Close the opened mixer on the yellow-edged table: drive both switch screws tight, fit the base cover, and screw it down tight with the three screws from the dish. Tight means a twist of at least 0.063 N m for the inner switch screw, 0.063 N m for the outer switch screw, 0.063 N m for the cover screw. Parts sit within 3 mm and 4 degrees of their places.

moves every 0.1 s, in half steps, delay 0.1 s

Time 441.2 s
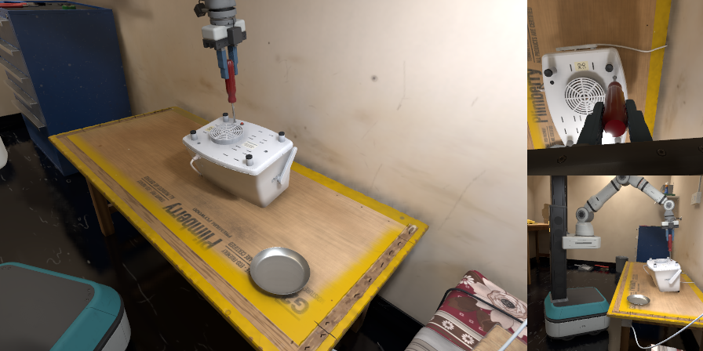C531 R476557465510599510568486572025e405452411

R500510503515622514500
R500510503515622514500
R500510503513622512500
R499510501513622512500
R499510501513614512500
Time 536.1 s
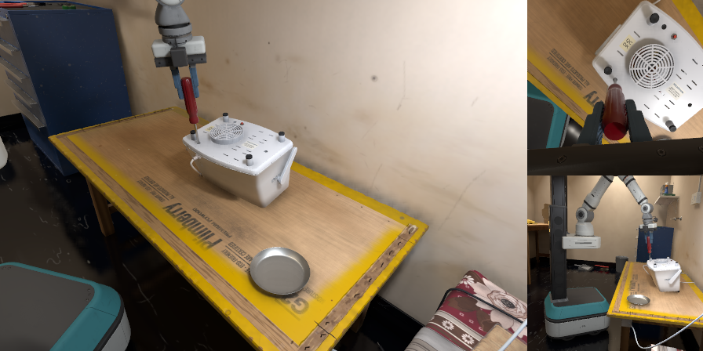C531 R454563437508599512599491505025e394437397

R500508500512622511500
R500506500510614510500
R501502501507574507500
R501498501501522501500
R500498500497460494500
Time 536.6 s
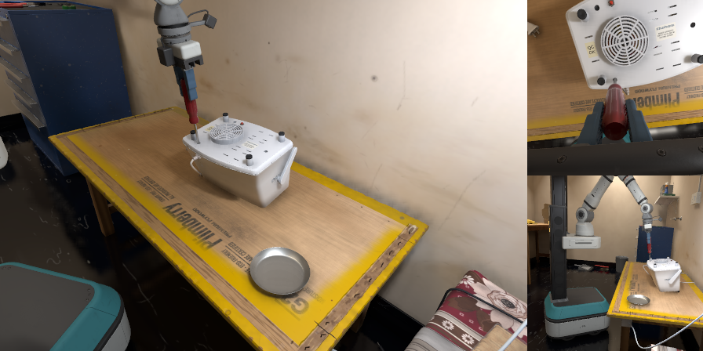C531 R454563437510599512569502427025e393437397

R500498500491410489500
R500498500490388488500
R500498500490386488500
R500498500490386488500
R500500500490384488500
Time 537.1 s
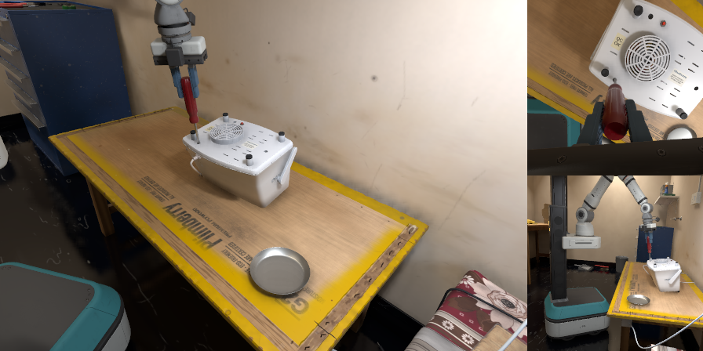C531 R454563437509599512599490504025e393437397

R500500500490384488500
R499500499490384488500
R500500500490384488500
R500500500488384489500
R500500500488384489500
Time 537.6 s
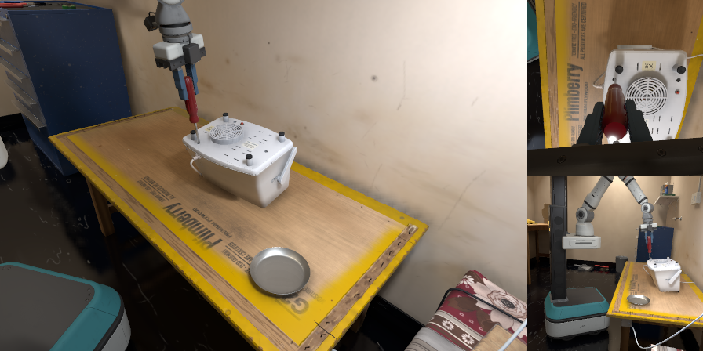C531 R454563437508599512543486589025e394437396

R500500500490384488500
R500500500491384486500
R500500500490384488500
R500498500490386488500
R500498500490386488500
